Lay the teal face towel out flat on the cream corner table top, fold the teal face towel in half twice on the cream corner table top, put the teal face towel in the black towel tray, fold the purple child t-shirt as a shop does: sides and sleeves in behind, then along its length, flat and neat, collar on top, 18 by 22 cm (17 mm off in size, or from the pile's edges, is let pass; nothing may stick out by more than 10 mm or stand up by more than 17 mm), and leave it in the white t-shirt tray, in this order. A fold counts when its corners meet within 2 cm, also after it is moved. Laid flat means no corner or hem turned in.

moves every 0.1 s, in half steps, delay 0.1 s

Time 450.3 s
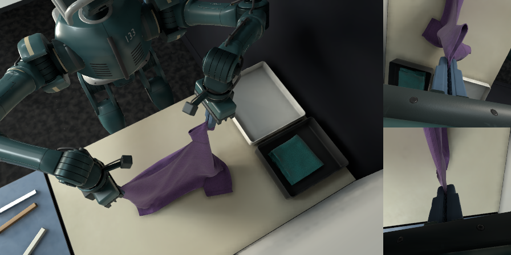C566 R447692287518598495560485421003e366646313 L509675328493598484449510585003e541650401

R489512520497500500500 L494508513
R489512517496502499500 L494508513498500499500
R488510518497500497500 L493508512
R489510520497500497500 L493508512
R489508520 L494508513
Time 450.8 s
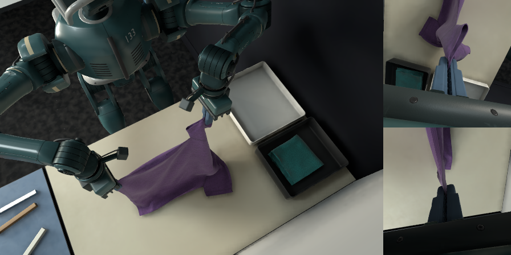C566 R444695292520598492560482422003e360647314 L507677332494598483449511585003e543651403

R488508521498500499500e481496507 L494508513
R488508521497500497500 L494506513497500500500
R488506521 L493506515
R489504520497500500500 L494506516
R492504516497500500500 L495504512
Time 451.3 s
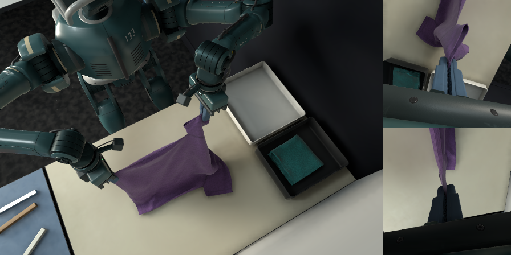C566 R441698298521597490559479422003e355647316 L506679336494598482449513585003e545653406

R493504512498500499500 L496502507498500499500
hold
hold
hold
hold
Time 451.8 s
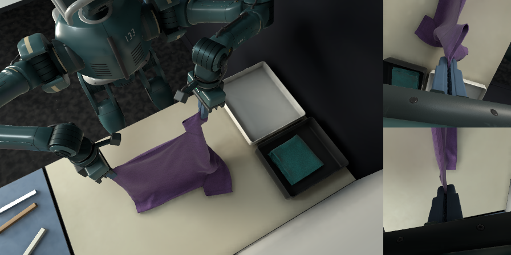C566 R439698301522597488559477422003e352647316 L505680338494598481449514585003e545653407

hold
hold
hold
hold
hold
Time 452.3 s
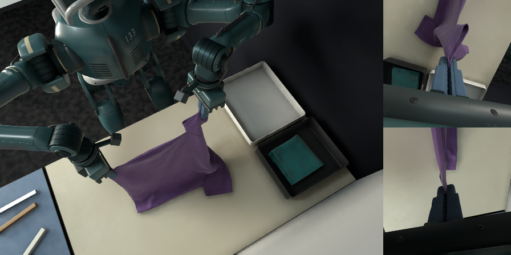C566 R439698301522597488559477422003e352647316 L505680338494598481449514585003e545653407

hold
hold
R502500501 L502500501
R506500502 L503500505
R512500505499500502500 L507500511499502502500
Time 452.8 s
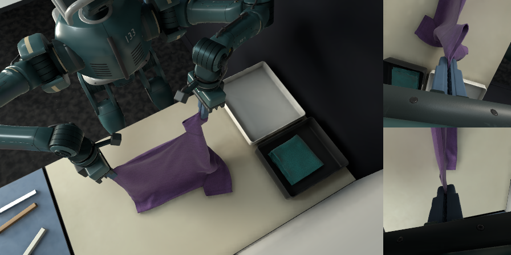C566 R439698301522597488559477422003e353647316 L505680338494598481449514585003e545653407

R518500510497498503500 L513502516496504505500e513504529
R522500511497498503500 L517504520496502505500
R524500512497498503500 L516502521495502503500
R522500511497498503500 L513502521495504503500
R522500511497500503500 L514504524496502505500
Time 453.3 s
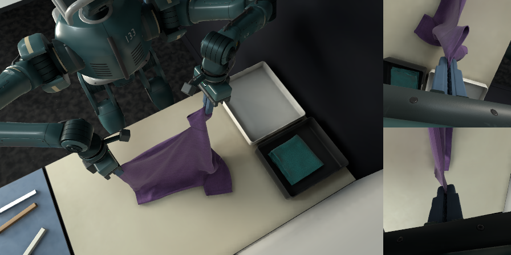C566 R444699303519597487560478424003e358645316 L508680342491597478451515586003e549655414

R522500511497500503500 L512506526496502505500
R520502511499498504500 L511508525
R518502510 L511508525497502503500
R516502508499498502500 L508508525497502503500
R514500509497498503500 L507508526
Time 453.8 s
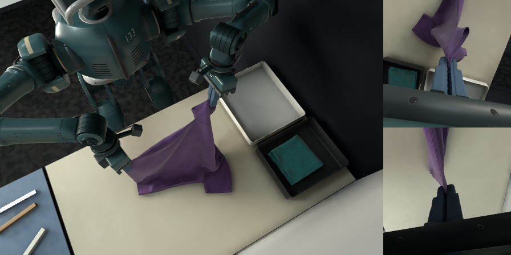C566 R450699306516598486562479424003e366643315 L512682349488596474452517586003e552659423

R511500509497498503500 L504510527499500502500
R511500509497498500500e512488505 L502512525499500504500
R510502510497498500500 L502512525
R507502511496498502500 L501512527
R504502511 L500512526499502502500
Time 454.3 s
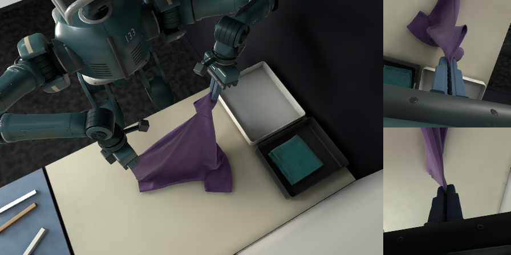C566 R453699309515597483564478426003e370641316 L513685356485595473451517586003e554662431

R501502511497498500500 L498514524
R501502511497498500500 L497516523
R501502508 L497514523
R501502508497498500500 L496512520
R499500507 L496508515500500503500
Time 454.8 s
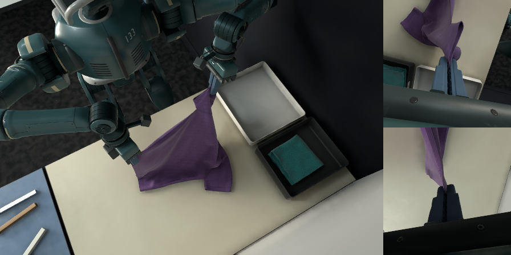C566 R454700311514597481565476427003e371640316 L513689363484595472452517586003e555665439

L498504506
L499502502500500500500
hold
hold
hold
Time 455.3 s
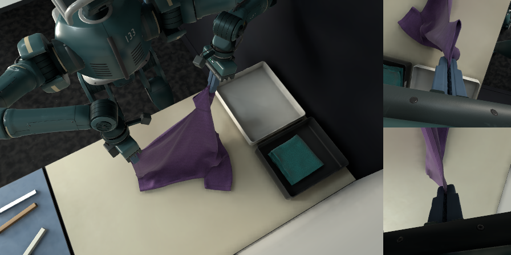C566 R454700312514597480565476428003e371639316 L512690365484595472452517586003e555666441

hold
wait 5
R498502506500502500500 L499504504502500501500
R495502512503504500500 L495510509504502501500
R492502516503506500500 L494516513509504502500
R489502520503508500500 L492520516512504502500
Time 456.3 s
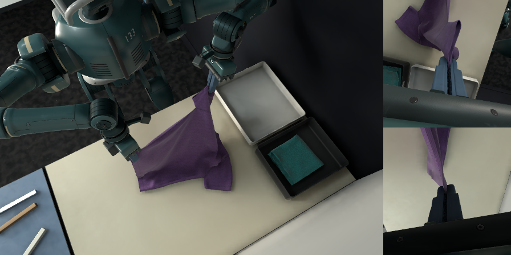C566 R453700314514597481564476426003e371639316 L511691366483595475453515587003e555667441

R489504522504508501500 L490522518512504502500
R489506522504508501500 L490520518510504503500
R489506522503508500500 L490520518510504503500
R489506522504508498500 L490522518510504500500
R488508521506508499500 L490522515510504500500
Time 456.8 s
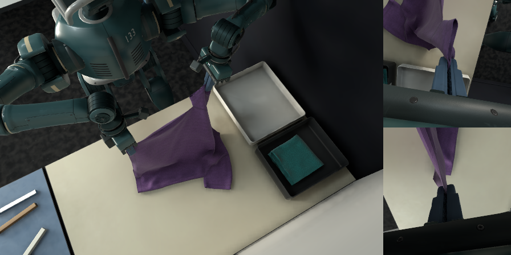C566 R450701320513598483557479421003e369639317 L509697371480597485456505590003e555668441

R488508521504506501500 L490522515510504500500
R489510520503506500500 L487522515510502500500
R488510518503508500500 L487520515508502499500e500498497
R485510518503508500500 L489520514508504499500e500496497
R486512520503506500500 L487520513508504499500
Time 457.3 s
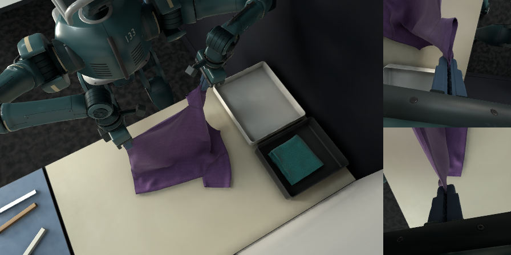C566 R446704325512598485552481416003e368639317 L506703375480598494458497591003e555669440

R490510515502504501500e496494505 L490516510506502499500
R492506509502504501500 L493512505506502499500
R496502505 L497506503
hold
hold
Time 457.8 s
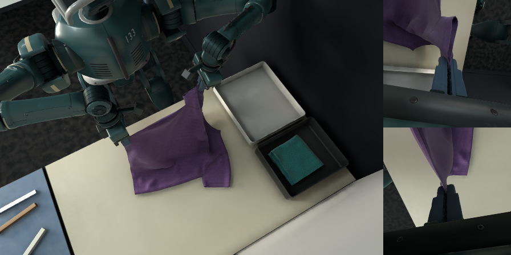C566 R444706328511598486549482415003e366638318 L504707377481598500460492591003e555669438

hold
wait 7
R496506505502500501500 L497504503
R492514509504502501500 L495508506503500500500
R489520514506504502500 L492512509
R486524517507504504500 L491514511506500499500
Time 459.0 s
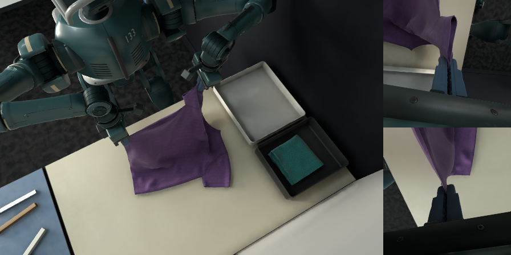C566 R443708330510599488548485414003e366639317 L503708378481598501460492591003e555669438

R485528518507504504500 L491516514506500499500
R485528518507504504500 L491516514506502499500
R485526518509504505500 L491516514504502501500
R485528518509504505500 L491518514506502502500
R485528518509504505500 L493520512507502501500
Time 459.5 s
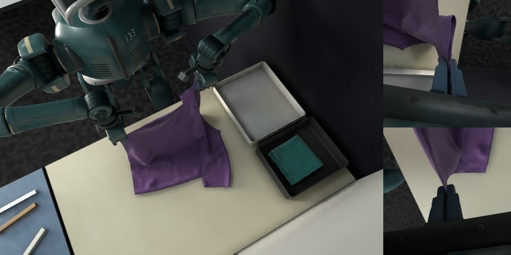C566 R439715335506600495545493411003e366642316 L500712381481598505461487591003e555671438

R483528520509504505500 L493520512507500501500
R485528518510502503500 L491518514506500499500
R486528520510502503500e504510495 L491518514506502499500
R486528520511504506500 L491520514506502502500
R485526518511504506500 L493520515506502502500
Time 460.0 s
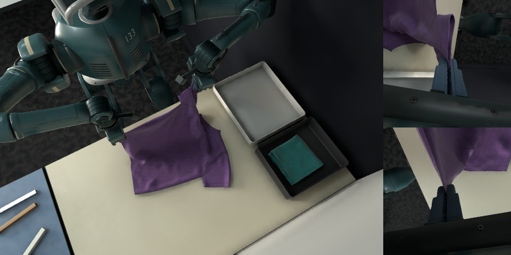C566 R435723340502600504543503410003e366645314 L498718385481597512462482591003e556672437

R486526520511502506500 L494520513507500501500
R486528520511502506500 L493520512507500501500
R486528520511502506500 L491522514506502502500
R485528518511502506500 L491522514507502504500
R486528520511502506500 L493522515507502504500
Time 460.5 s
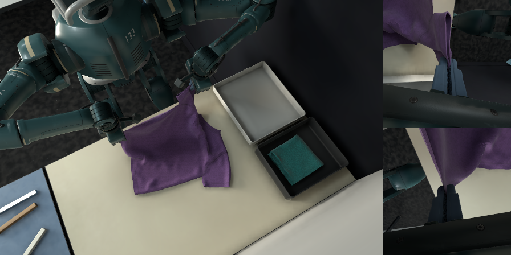C566 R431731346496599514540515409003e368650311 L496724389479596518463475590003e556674437

R486528520511502506500 L494522513507502501500
R486528520512500507500 L493524515507500501500
R486528520513500506500 L491524514507500504500
R486526520513502506500 L494524513507502504500
R486528520514502509500 L494524513507502504500e500506497
